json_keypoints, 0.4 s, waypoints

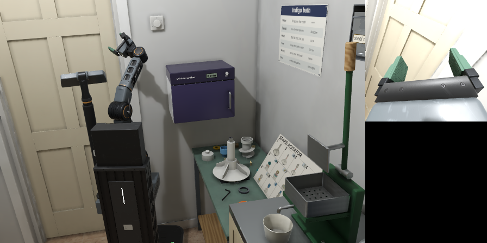R 303 89 787, 48 81 34, 51 -58 64, 94. Base. Camera -1435 -456 963, 93 10 -36, 9 -99 -6
{"arm": {"points": [245.1, -7.3, 746.1, 273.6, 122.3, 751.2, 332.0, 56.5, 823.6]}, "base": [0.0, 0.0, 0.000]}

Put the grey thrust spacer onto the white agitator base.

{"arm": {"points": [245.2, -7.4, 746.0, 273.8, 122.2, 751.1, 332.3, 56.3, 823.5]}, "base": [6.2, -0.3, -0.074]}
